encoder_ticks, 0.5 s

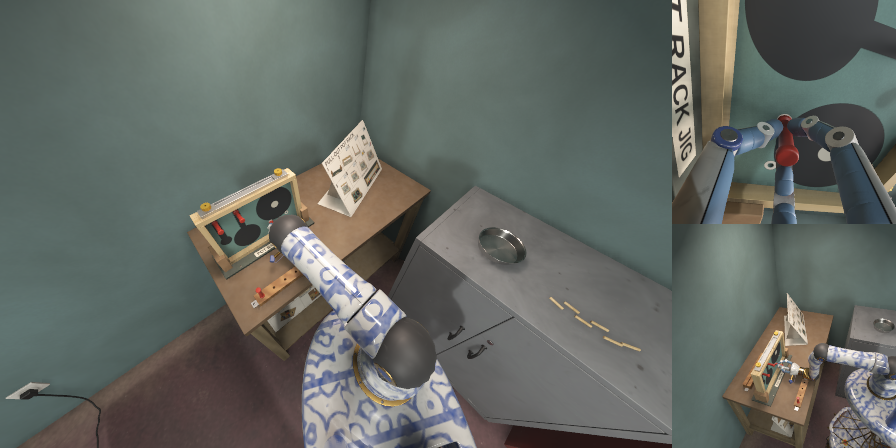R joints -32 81 -12 98 2 -91 26, 641 256 92, 88 47 5, 8 -25 96, 7, tips 0 -10 146, 11 7 146, -10 6 146. Torso joints 576. Base. Camera 13 134 834, 61 -14 -78, -22 -97 0
1686,2966,1917,3167,2074,1008,2349,7,0,-10,146,11,7,146,-10,6,146,576,0,0,2048

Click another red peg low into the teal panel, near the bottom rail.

1688,2962,1911,3148,2060,1040,2354,21,0,13,131,-19,-11,122,19,-10,122,576,0,0,2048
